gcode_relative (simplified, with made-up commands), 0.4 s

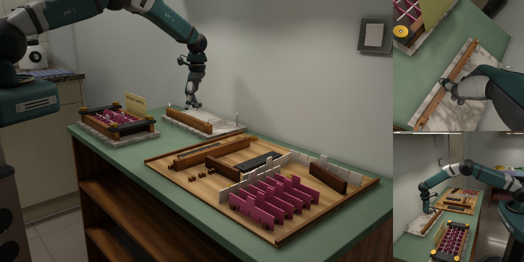R 632 -227 910, -30 -52 -80, 40 69 -60, 0, tips 61 50 113, 20 41 116, 5 40 109. Base. Camera -439 -881 1254, 80 50 -33, 52 -85 -1

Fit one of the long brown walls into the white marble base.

G91 G1 X-0.5 Y-0.2 Z-16.4
